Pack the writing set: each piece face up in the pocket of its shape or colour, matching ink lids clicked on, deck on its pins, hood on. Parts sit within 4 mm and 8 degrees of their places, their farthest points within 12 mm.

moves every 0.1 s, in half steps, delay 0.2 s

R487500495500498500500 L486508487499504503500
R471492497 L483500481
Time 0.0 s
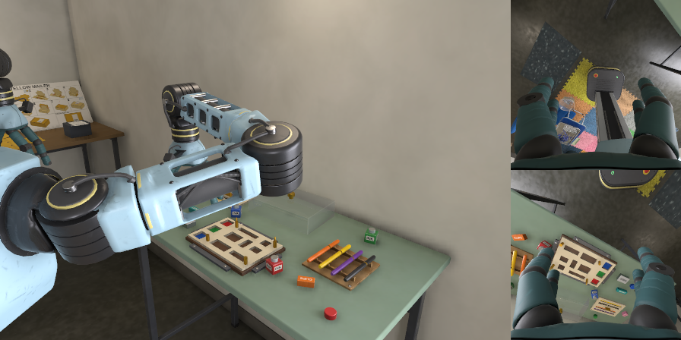C520 R463586440502600501404502528112t519434631i519566631m481566631r481434631e496540371 L360568448502600502599498487112t519566631i519434631m481434631r481566631e276528419

R473484498e491494525 L482492484e570468542
R481472495e494482518 L484480483e567454541
R483458492500496500500e496470517 L484464483500504500500e567440541
R483446492e496460517 L484452483e567430541
R483438492e496454517 L485444485e567424541
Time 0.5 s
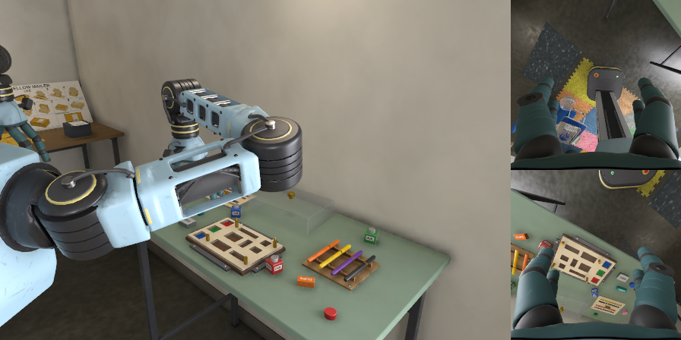C520 R461583440501600501404501527112t519434631i519566631m481566631r481434631e496539371 L359565447501600502599500485112t519566631i519434631m481434631r481566631e276526420

R484436494e494452518 L485444485e570422542
R483440492e496454517 L483450486e570424542
R483446492e496456517 L482454484e568426543
R481446491e496456517 L480454483e567424541
R481446491e496456517 L481454482e567424541
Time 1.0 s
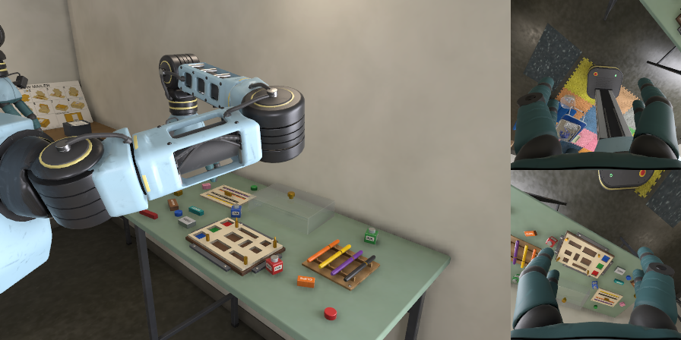C520 R461570440501600501404501527112t519434631i519566631m481566631r481434631e496527371 L359552447501600502599499485112t519566631i519434631m481434631r481566631e276515419

R481446491499494498500e496458517 L480454483e568426543
R480446489e496456517 L479454481e568426543
R480448489e496456517 L479456481e568426543
R478450490e495456515 L479458481e568426543
R478450490e496460517 L479460481e568428543
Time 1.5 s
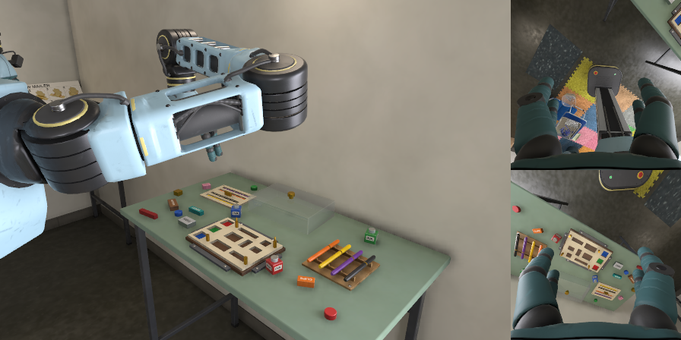C520 R461558440502600501403501526112t519434631i519566631m481566631r481434631e496515371 L359540447501600502599499485112t519566631i519434631m481434631r481566631e275503419

R477452488e496460517 L476460480e568428543
R477456488e498462516 L476466480e566430544
R477468488e497468514 L476476480e567438545
Le567454545
L476504480498504501500
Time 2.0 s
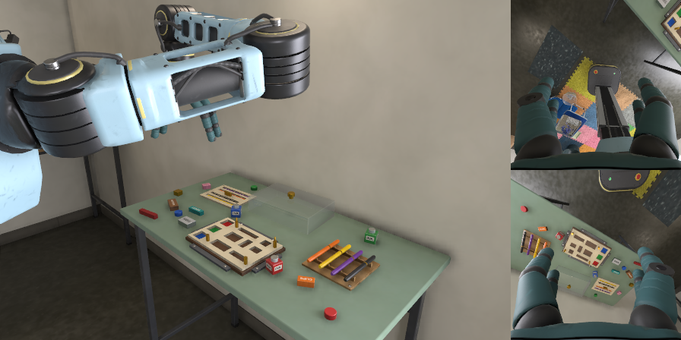C520 R461547440501600501403501526112t519434631i519566631m481566631r481434631e496504371 L359529447501600502599499485112t519566631i519434631m481434631r481566631e275492419

hold
hold
R477500486
hold
hold
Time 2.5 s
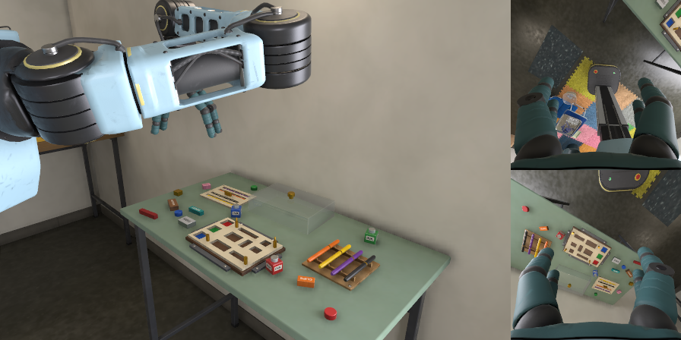C520 R461546440501600501404501526112t519434631i519566631m481566631r481434631e496500371 L359528447501600502599499485112t519566631i519434631m481434631r481566631e275488419

B502499498
R475502487 L475510478 B507498494
B514497489
B521496483
L486510488 B527494478
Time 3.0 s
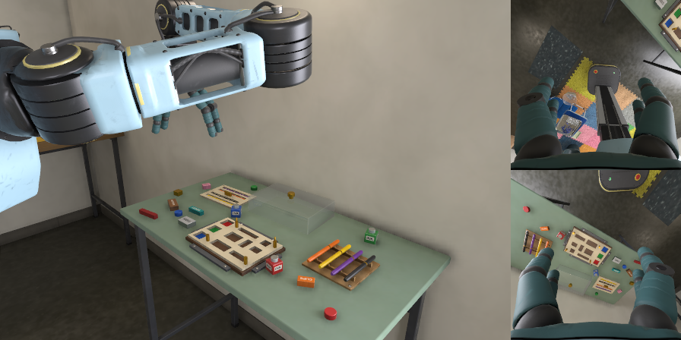C520 R462546440502600501404501527112t519434631i519566631m481566631r481434631e497500371 L360528448501600502599499484112t519566631i519434631m481434631r481566631e276488420

R489504500498496501500 L489510494 B532492473
R491502510 L484508503 B537491468
R491498519498502501500 L474506511497498499500 B541490468
R496494510 L478500505 B545490466
R515492489502502504500 L509490481 B548489463
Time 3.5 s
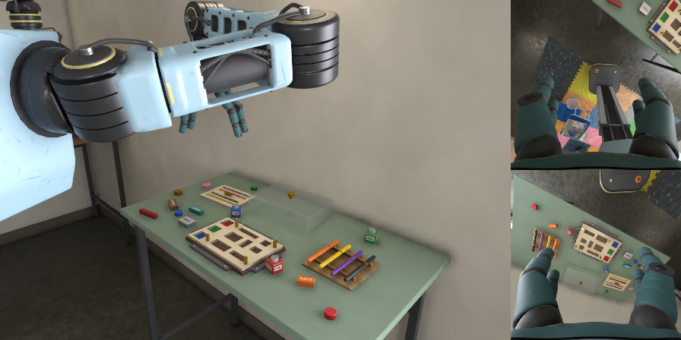C520 R477547445502600500406502534112t519434631i519566631m481566631r481434631e505500375 L377529462501600502596500474112t519566631i519434631m481434631r481566631e290489441

R531500454 L547486447505506507500 B549487459
R516506441503490503500 L548486438505508507500 B551484457
R479508450499484498500 L522494454 B553483457
R448508474496480495500 L493504479 B554485457
R439506485 B554487457
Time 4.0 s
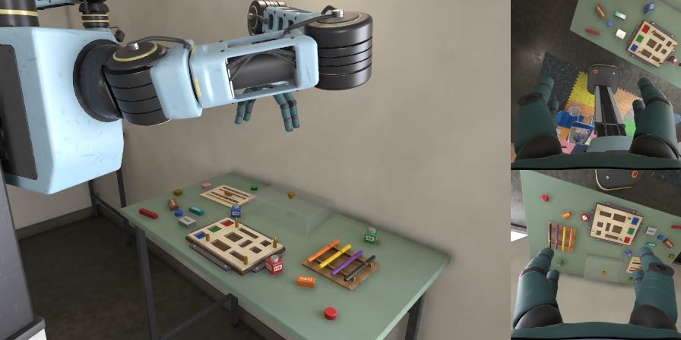C520 R510545453499600502415499553112t519434631i519566631m481566631r481434631e522503370 L409527484501600502593500463112t519566631i519434631m481434631r481566631e322484474

R447506483496480495500 L486508482 B553487457
R461504486 B551486457
L491508493 B551486460
R473500507497494499500 B548487463
R502496530498502501500 L500498530495498498500 B542490464
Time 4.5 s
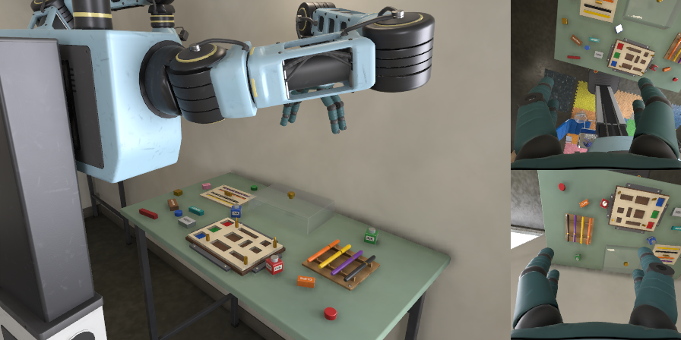C520 R535547451502600500419502559112t519434631i519566631m481566631r481434631e543502375 L446528497501600503584501445112t519566631i519434631m481434631r481566631e365485511

R547510543498510505500 L535506551496494500500 B538491467
R567518530501510506500 L551510539 B535492471
B531492475
R509496485504504498500 B526493480
B519495485
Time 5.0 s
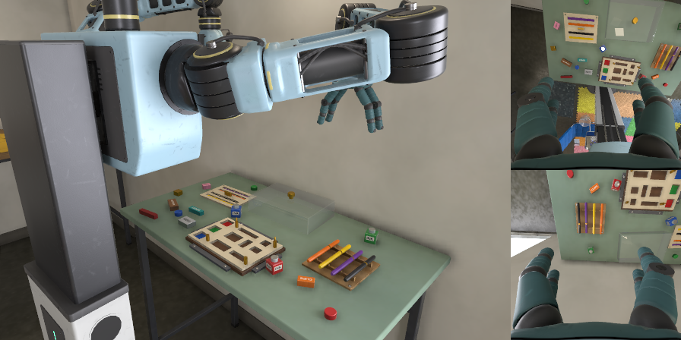C520 R558547456500600499428501570112t519434631i519566631m481566631r481434631e553502379 L473529512501600500579499438112t519566631i519434631m481434631r481566631e395485526

R482490494 B512497490
B506499495
hold
hold
hold
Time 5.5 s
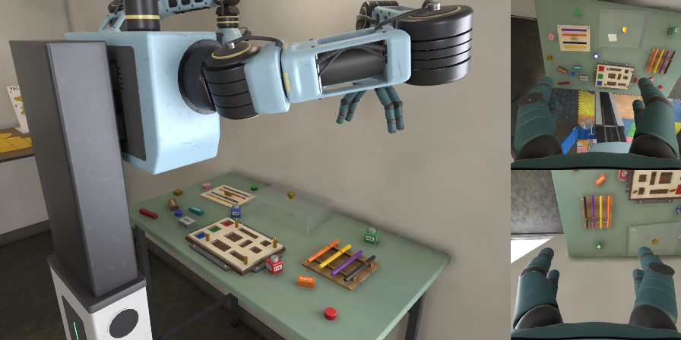C520 R565546453502600500432501573112t519434631i519566631m481566631r481434631e559502377 L482528513502600501576499435112t519566631i519434631m481434631r481566631e408485533

hold
hold
hold
hold
hold
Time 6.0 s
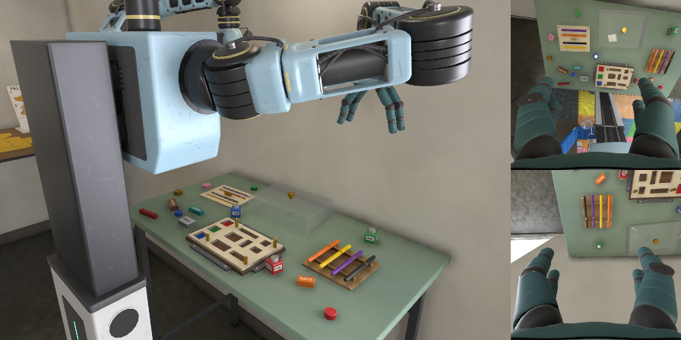C520 R565546453502600500432501573112t519434631i519566631m481566631r481434631e559502377 L482528513502600501576499436112t519566631i519434631m481434631r481566631e409485533

hold
hold
R482508510502486499500t500507500i500493500m500493500r500507500 L491514499497494499500t500493500i500507500m500507500r500493500
R469520524503472501500t500512500i500488500m500488500r500512500 L487530501494486501500t500488500i500512500m500512500r500488500
R457532536503460501500t500511500i500489500m500489500r500511500 L479550502491476499500t500488500i500512500m500512500r500488500
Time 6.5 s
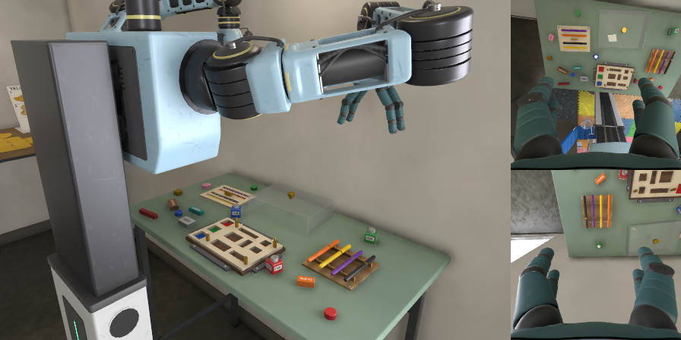C520 R565546453501600500432501573112t519434631i519566631m481566631r481434631e559502377 L482528513502600501576499436112t519566631i519434631m481434631r481566631e409485533

R451534543503454501500t500511500i500489500m500489500r500511500 L476562504488470498500t500489500i500511500m500511500r500489500
R447536544503452501500t500511500i500489500m500489500r500511500 L471570504487468499500t500489500i500511500m500511500r500489500
R447536544505452502500t500511500i500489500m500489500r500511500 L470572502484466498500t500489500i500511500m500511500r500489500
R448538542505452502500t500511500i500489500m500489500r500510500 L470574502485466500500t500489500i500511500m500511500r500489500
R448538542505452502500t500511500i500490500m500490500r500510500 L470574502487464499500t500489500i500511500m500511500r500489500
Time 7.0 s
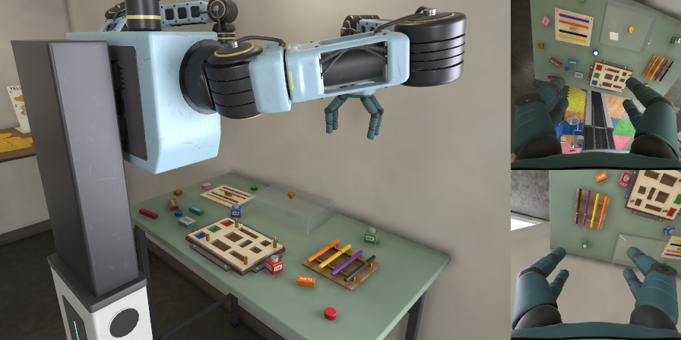C520 R556553461501600502413500549079t519453631i519549632m481549632r481451632e560504383 L478540514503600494587495451079t519547631i519451631m481451631r481549631e403491535

R448538542504450500500t500511500i500489500m500489500r500511500 L470576502487464499500t500489500i500511500m500511500r500489500e458534503
R449538543503450501500t500505500i500489500m500489500r500511500 L470576502486464497500t500488500i500511500m500511500r500489500
R451538543505452502500t500505499i500496499m500496499r500504499 L472574501486466497500t500488500i500512500m500512500r500488500
R451540543503452503500i500495499m500495499r500505499 L472574501485466500500t500494500i500512500m500512500r500488500
R450540541505452502500t500506499i500492499m500492499r500508499 L472574501485466500500t500495500i500506500m500506500r500494500
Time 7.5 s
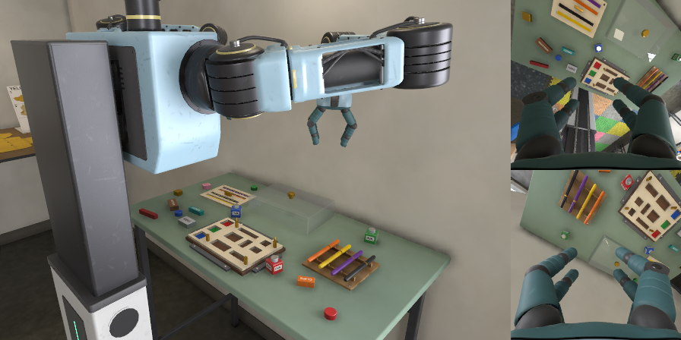C520 R546561471498600504401498515050t519467631i519533632m481533632r481466632e561506392 L473556514507599484597489476046t519529632i519467632m481467632r481533632e394499537

R450540541505452502500t500517496i500473493m500473493r500527493 L472574501487464499500t500498499i500502499m500502499r500498499
R450540541505452502500t500506499i500490498m500490498r500510498e491514551 L472574501487464499500t500490497i500512496m500512496r500488496
R450540541504450500500t500496501i500506501m500506501r500495501e489512555 L472574501487464499500t500499500i500503500m500503500r500497500
R452540540504450500500 L472576501487466499500
R452542540505450502500 L472576501486466497500
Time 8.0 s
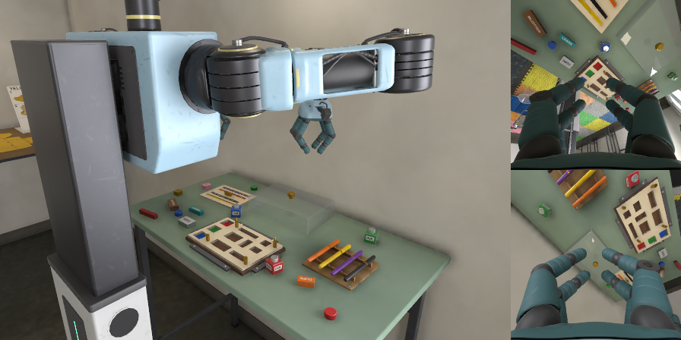C520 R535570480495600505402496479022t519479629i519517628m481517628r481483628e560510402 L467572514513596476599488503024t519519630i519479630m481479630r481521630e386507536

R452542540505452502500r500495501 L474574500486466497500
R452544540505452502500 L474574500487464499500i500499500m500499500r500501500
R454544539504452500500t500499500 L474576500487464499500
R456544538505452502500 L474576500487464499500
R456544538505452502500 L474576500487466499500
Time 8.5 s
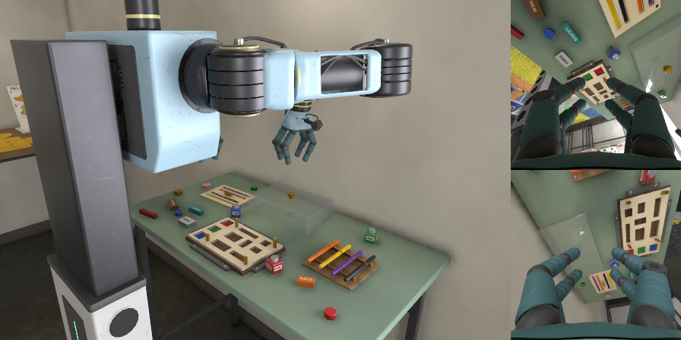C520 R524581490491599505419496442042t519471631i519529631m481529631r481471631e556515416 L461590515521593469594489533028t519522631i519478631m481478631r481522631e377515532

R455546537505452502500 L476574499487466499500
R455548537505452502500 L476576499487464499500
R457550536504452500500 L478576499487464499500e492524492
R458552535504452500500 L478576500487464499500
R460554534504450500500 L480576500487466499500
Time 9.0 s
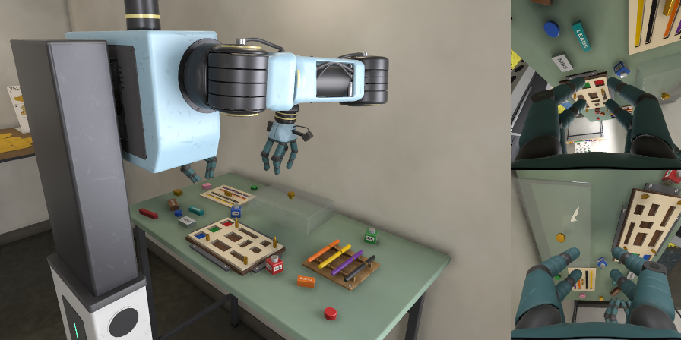C520 R515590498488599504441497419043t519470631i519530631m481530631r481471631e551520425 L457605515529589466584493555029t519522631i519478631m481478631r481522631e374518530

R463556531505450502500 L482572499488466498500
R466558527505452502500 L486568497488470498500
R473556523505458502500 L490556498493478499500
R478550516504464500500 L495542498496486500500
R488532507504476500500 L497526499
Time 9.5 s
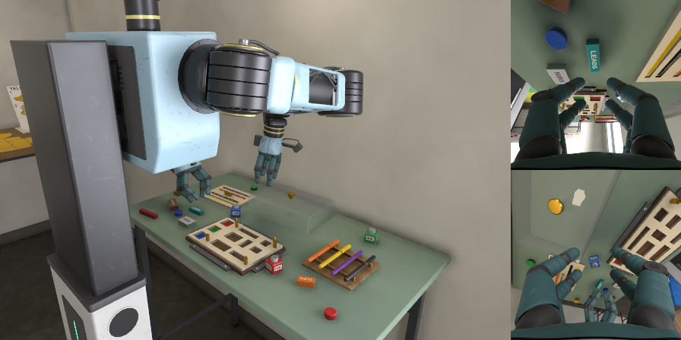C520 R507602506486599502474498403043t519470631i519530631m481530631r481471631e542527434 L453621516539586466568499573029t519522631i519478631m481478631r481522631e374523530

hold
hold
hold
hold
hold
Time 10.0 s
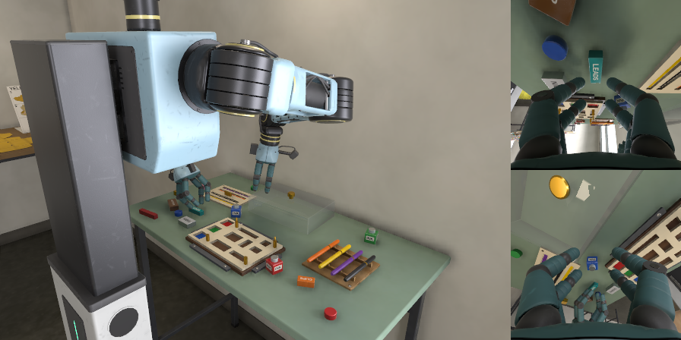C520 R505607507485599502488500401043t519470631i519530631m481530631r481471631e538531437 L453626516540585466565500576029t519522631i519478631m481478631r481522631e377525531

L500496496
R500498496
hold
hold
hold
hold
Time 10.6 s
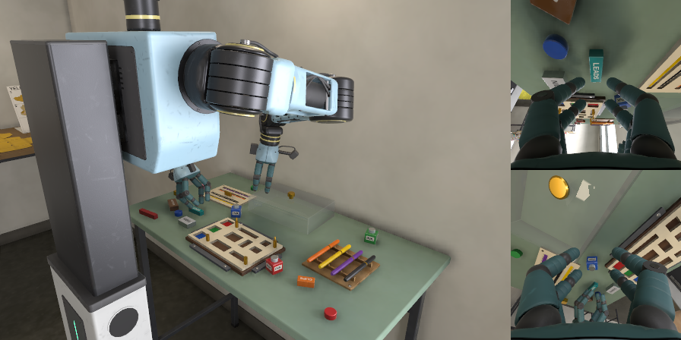C520 R505607507485599502488500401043t519470631i519530631m481530631r481471631e539531437 L453626515540585466565500576029t519522631i519478631m481478631r481522631e376525531

L499506498
L499512498
L499522498
L499526498
L499522498
L499516498
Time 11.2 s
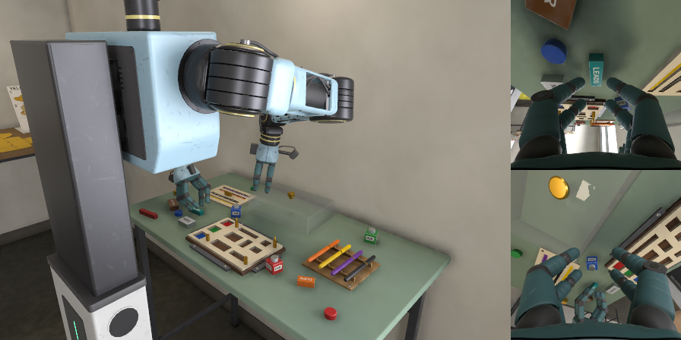C520 R505607507485599502488500401043t519470631i519530631m481530631r481471631e539531437 L453628516540585466565500576029t519522631i519478631m481478631r481522631e377526532

hold
hold
hold
Lt500494500i500506500m500506500r500494500
Li500510500m500510500r500490500
Lt500494500i500505500m500505500r500495500
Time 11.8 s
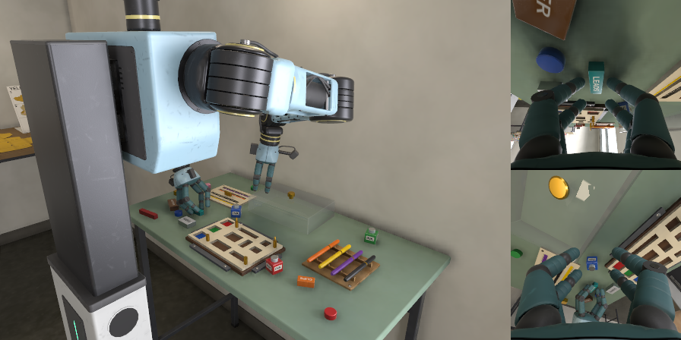C520 R505607507485599502488500401043t519470631i519530631m481530631r481471631e539531437 L453631516540585466565500576028t519522631i519478631m481478631r481522631e379527532

Lt500494500i500506500m500506500r500494500
Lt500495499i500507498m500507498r500493498
Lt500488495i500519492m500518492r500482492
Lt500482491i500529484m500526485r500474485
Lt500481489i500531481m500524485r500476485
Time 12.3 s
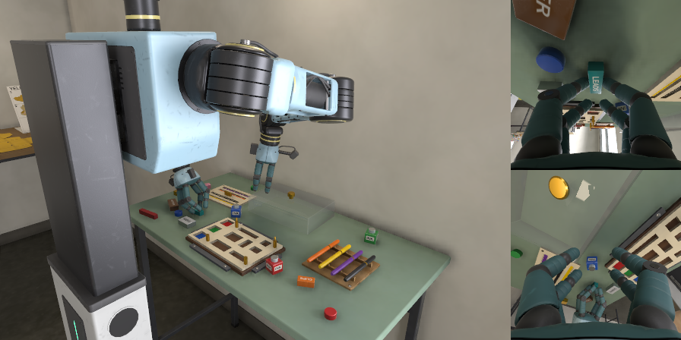C520 R505607507485599502488500401043t519470631i519530631m481530631r481471631e539531437 L453631516540585466565500576014t519515632i519485632m481489630r481511630e379527532

Lt500480490i500533481m500522487r500478487
L501500497
L501498497i500532482
L502484495
L503466488498500501500
L517454464499502503500
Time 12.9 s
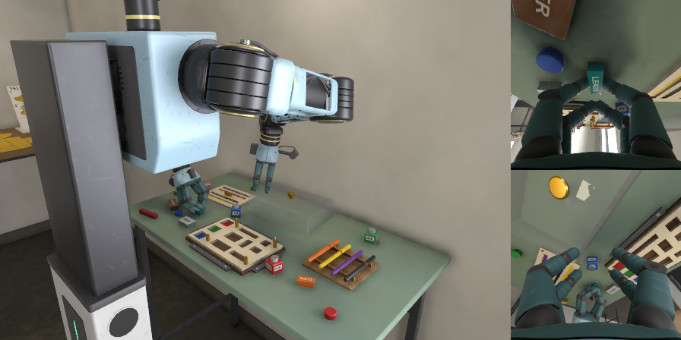C520 R505607507485599502488500401043t519470631i519530631m481530631r481471631e539531437 L453631516540585466565500576011t519514630i519486631m481495628r481505628e379527532

L534452436497502503500
L551466406498504505500
L561480387496504506500
L568492378496506506500
L569496375496504506500
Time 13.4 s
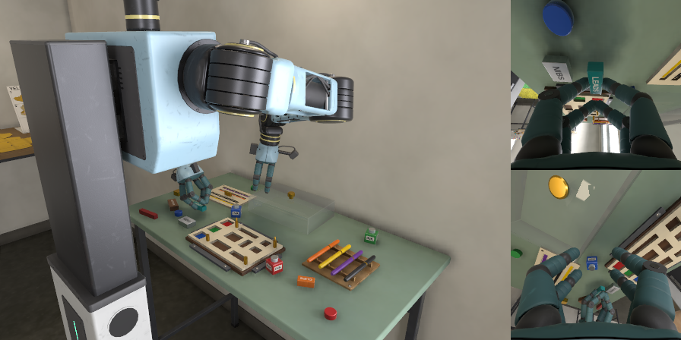C520 R505607507485599502488500401043t519470631i519530631m481530631r481471631e539531437 L457623507538586465565502576011t519514630i519486631m481495628r481505628e380526533

L566496374498504505500
L566496374498504505500
L567496376498504505500
L567498376496504506500e613558485
L567498376496504506500e615556475
